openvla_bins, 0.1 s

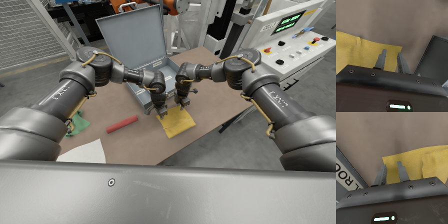R 84 -37 789, -1 53 85, 51 73 -45, 30. L -50 24 752, 0 53 85, -51 -73 45, 30. Base. Head 2 58. Camera 1493, 0 -53 -85

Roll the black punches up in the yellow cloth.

128 129 130 128 128 128 69 128 129 130 128 128 128 69 128 128 128 128 128
